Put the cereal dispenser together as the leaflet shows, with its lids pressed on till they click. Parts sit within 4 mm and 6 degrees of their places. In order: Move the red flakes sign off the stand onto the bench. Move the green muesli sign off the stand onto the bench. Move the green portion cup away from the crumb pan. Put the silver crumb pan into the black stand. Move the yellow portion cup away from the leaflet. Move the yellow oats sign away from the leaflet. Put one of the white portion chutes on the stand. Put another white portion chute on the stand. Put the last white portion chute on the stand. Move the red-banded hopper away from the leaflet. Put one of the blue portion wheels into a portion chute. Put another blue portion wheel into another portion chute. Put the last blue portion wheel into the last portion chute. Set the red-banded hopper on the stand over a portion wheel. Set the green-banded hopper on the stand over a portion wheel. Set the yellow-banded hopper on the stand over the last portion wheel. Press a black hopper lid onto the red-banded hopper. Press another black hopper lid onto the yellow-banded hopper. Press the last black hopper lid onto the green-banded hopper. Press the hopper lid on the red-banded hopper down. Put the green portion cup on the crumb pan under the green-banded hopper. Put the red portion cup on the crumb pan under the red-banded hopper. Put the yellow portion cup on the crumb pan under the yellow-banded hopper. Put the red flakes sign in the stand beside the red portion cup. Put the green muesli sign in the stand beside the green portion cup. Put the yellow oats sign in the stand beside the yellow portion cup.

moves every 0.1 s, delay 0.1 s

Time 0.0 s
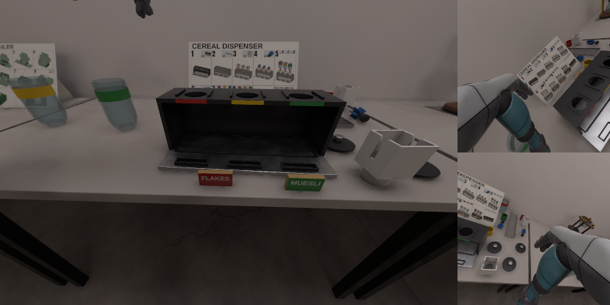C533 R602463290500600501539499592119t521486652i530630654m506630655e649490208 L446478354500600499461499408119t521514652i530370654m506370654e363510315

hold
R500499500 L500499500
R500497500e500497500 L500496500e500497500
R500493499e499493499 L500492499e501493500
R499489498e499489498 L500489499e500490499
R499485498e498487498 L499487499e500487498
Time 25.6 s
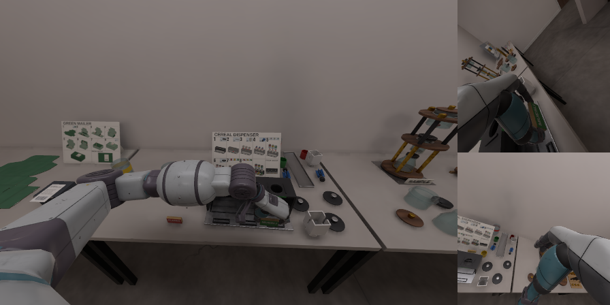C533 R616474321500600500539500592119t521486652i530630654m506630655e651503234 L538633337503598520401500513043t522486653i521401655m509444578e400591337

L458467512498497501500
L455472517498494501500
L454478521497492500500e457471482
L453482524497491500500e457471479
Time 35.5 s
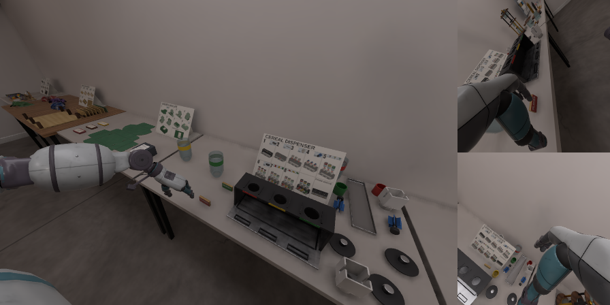C533 R616474321500600500539500592119t521486652i530630654m506630655e649503231 L443642374501598522400499508060t521497653i521388654m509446593e341549298

B511464551
B510465549
B509467547
B509469544
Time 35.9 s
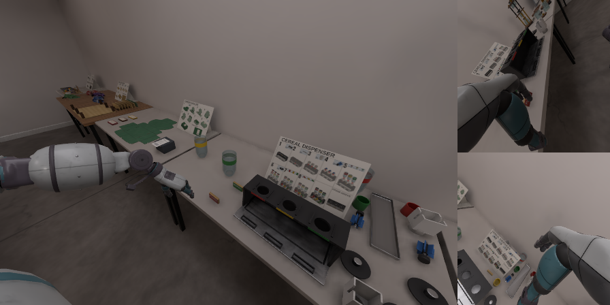C533 R616474321500600500539500592119t521486652i530630654m506630655e651503234 L443642374501598522400499508060t521497653i521388654m509446593e341549295

B509471540
B507474536
B506477532
B505481528
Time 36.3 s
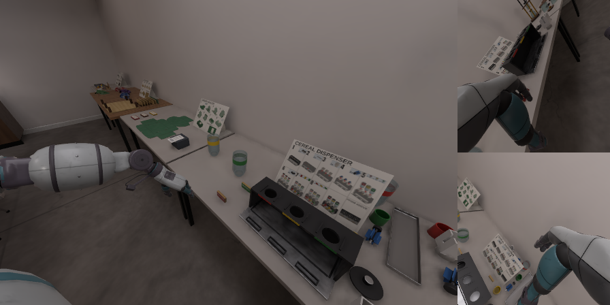C533 R616474321500600500539500592119t521486652i530630654m506630655e650503232 L442642374501598522400499508060t521497653i521388654m509446593e341549297

B505484523
B504487518
B502490513
B501494508
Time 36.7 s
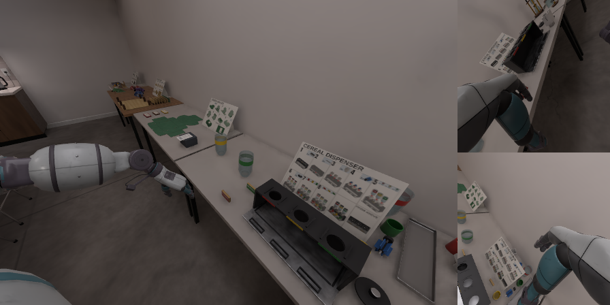C533 R616474321500600500539500592119t521486652i530630654m506630655e650503233 L443642374501598522400499508060t521497653i521388654m509446593e341549296

hold
hold
hold
hold
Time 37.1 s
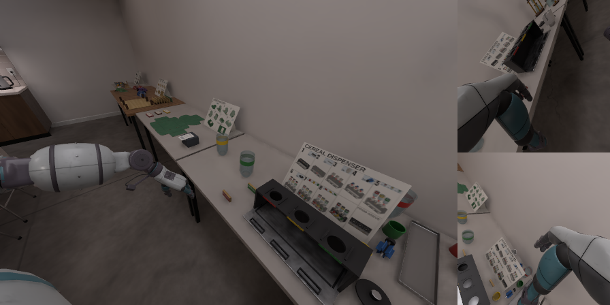C533 R616474321500600500539500592119t521486652i530630654m506630655e651503234 L443642374501598522400499508060t521497653i521388654m509446593e341549295

hold
hold
hold
hold
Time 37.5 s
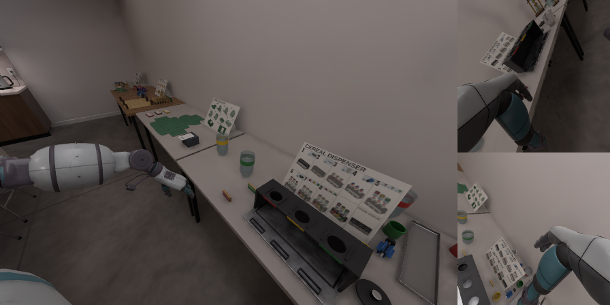C533 R616474321500600500539500592119t521486652i530630654m506630655e651503234 L443642374501598522400499508060t521497653i521388654m509446593e341549295

hold
R504510502500501500500t500502501i500498501m500498500e504502490
R511523503500502501500t500505501i500494501m500494500e509506478
R518535504501504502500t500509501i500491501m500491500e512507467
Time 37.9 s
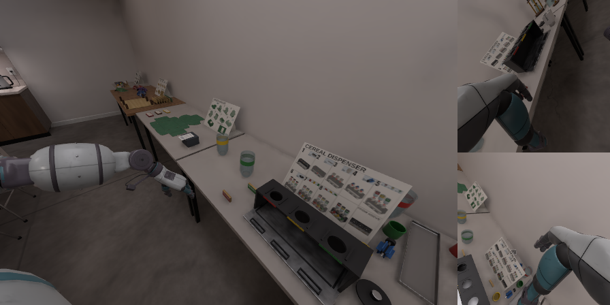C533 R617477322500600500540500592119t521488652i530628654m506629654e652503232 L443643374501598522400499508060t521497653i521388654m509446593e341549295

R522543505502505503500t500510501i500490500m500489500e513509461
R524548506502506504500t500511500i500491500m500489500e513517466
R524551507502507504500t500510500i500491500m500489500e512524475
R524552509503508504500t500511500i500490500m500489500
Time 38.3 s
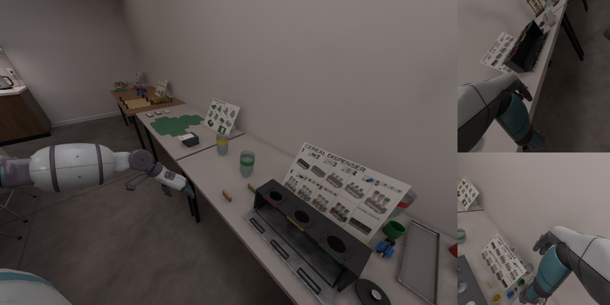C533 R625495325496600502547500589094t522501653i530615655m506616654e656508219 L443642374501598522400499508060t521497653i521388654m509446593e341549295

R523550508503508504500t500503500i500498500m500499500
R523551507503509504500t500512500i500493500m500497500
R523549506503509504500t500501500i500499500m500498500
R523549506503509504500t500502500i500496500m500495500
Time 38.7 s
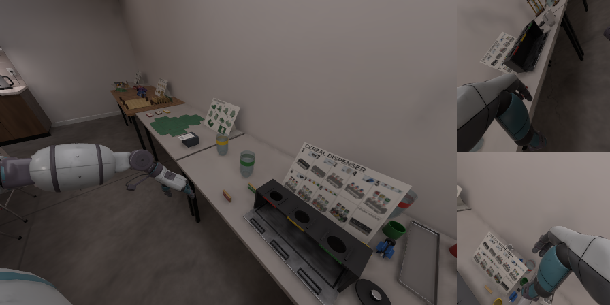C533 R635517328491599507557500582077t522511653i530607655m506610654e661520210 L443643374501598522400499508060t521497653i521388654m509446593e341549295

R523550506504510504500t500507500i500495500m500496500
R523551507504510504500t500499500i500500499m500499500
R524551506504510504500t500499500i500501500
R524551506505511504500i500502500
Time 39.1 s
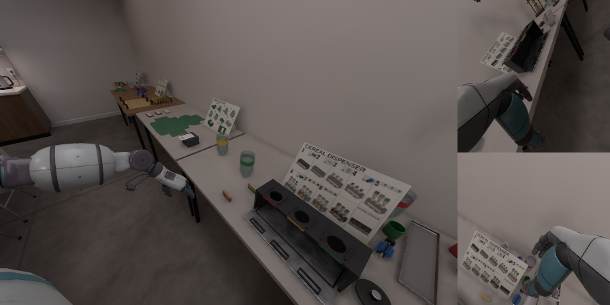C533 R646541332486598514570500572073t521512654i530605654m506606654e663532201 L443643374501598522400499508060t521497653i521388654m509446593e341549295

R524551506505511504500
R523550506505511504500
R523550507505511504500
R523551506505511503500
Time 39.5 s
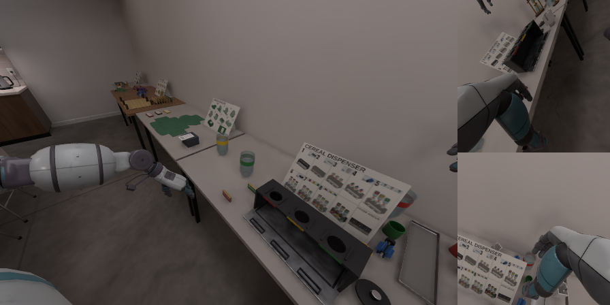C533 R655559335483596522579500561075t521511653i530606655m506606654e664538197 L443643374501598522400499508060t521497653i521388654m509446593e341549295

R523552506505511502500e500512491
R522551506506510502500e500511491
R522551506506510503500
R523551506505510502500
